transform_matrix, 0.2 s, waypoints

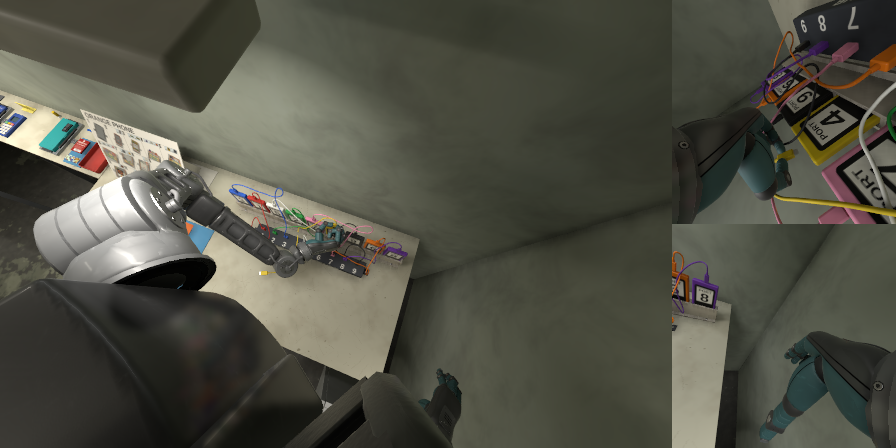R 251 -266 257, -1 0 -100, 100 0 -1, 96, tips 15 -12 123, 21 106 124, 4 106 125, -13 107 122. L 347 254 188, 82 56 -9, -55 83 11, 1, tips 15 -35 106, 18 -57 108, 7 -45 62, -10 -44 56. Base. Camera 191 42 969, 19 25 -95, 80 -59 0
right matrix: -0.002 1.000 -0.012 0.251 1.000 0.002 -0.002 -0.266 -0.002 -0.012 -1.000 0.257; gripper: 0.096; thumb: 0.015 -0.012 0.123; index: 0.021 0.106 0.124; middle: 0.004 0.106 0.125; ring: -0.013 0.107 0.122
left matrix: -0.136 -0.551 0.823 0.347 0.039 0.827 0.560 0.254 -0.990 0.108 -0.091 0.188; gripper: 0.001; thumb: 0.015 -0.035 0.106; index: 0.018 -0.057 0.108; middle: 0.007 -0.045 0.062; ring: -0.010 -0.044 0.056
base: 0.000 0.000 0.000

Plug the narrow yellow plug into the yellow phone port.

right matrix: -0.003 1.000 -0.015 0.251 1.000 0.003 0.008 -0.265 0.008 -0.015 -1.000 0.257
left matrix: -0.142 -0.528 0.837 0.347 -0.067 0.849 0.524 0.253 -0.988 0.018 -0.156 0.185; gripper: 0.000; thumb: 0.018 -0.050 0.097; index: 0.021 -0.043 0.099; middle: 0.007 -0.045 0.063
